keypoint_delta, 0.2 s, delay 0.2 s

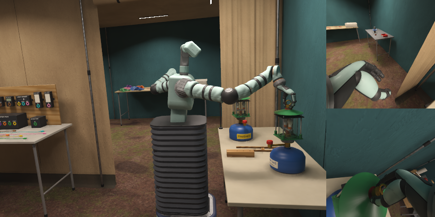R 661 279 1338, -1 100 1, 41 1 -91, 23, tips 13 20 105, 18 56 105, 3 56 105. L 215 251 2424, 60 74 -30, -24 -19 -95, 30, tips 13 -18 104, 18 -61 105, 3 -60 105. Base. Camera 638, -1 18 98, 100 7 0

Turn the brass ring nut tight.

R499500500467499472531499527t500497499i500504500m500505500 L499500499499498497501500505t500500500i500500500m500499500 B500500500
